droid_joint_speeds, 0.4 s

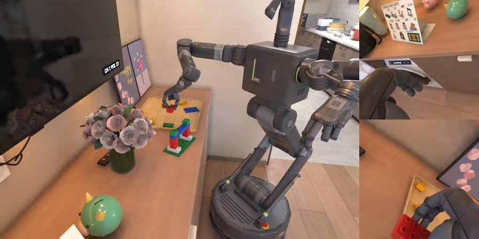R joints 98 57 -108 124 -127 97 -59, 425 -300 171, 1 -1 -100, 61 -79 1, 25, tips 15 26 124, 24 66 125, 6 66 125, -10 41 58, -22 41 53. L joints 55 104 -37 124 90 -66 28, 359 419 328, 0 0 -100, -100 0 0, 77, tips 15 0 124, 24 -93 126, 6 -93 125, -10 -40 66, -21 -39 60. Torso joints 297. Base. Camera 983 671 692, -47 -75 -47, -84 54 0

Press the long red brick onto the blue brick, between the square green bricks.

[0.06, -0.80, -0.04, -0.36, 0.45, 0.21, 0.68, 0.89, 0.000, 0.000, 0.000, 0.000, 0.000, 0.000, 0.000, 0.000, 0.000, -0.001, 0.004, -0.006, -0.001, 0.002, -0.004, 0.00, 0.00, 0.01, 0.00, 0.01, -0.01, 0.00, 0.20, 0.000, 0.000, 0.000, 0.000, 0.000, 0.000, 0.000, 0.000, 0.000, 0.000, 0.000, 0.000, 0.000, 0.000, 0.000, -0.003, 0.000, 0.000, 0.000]
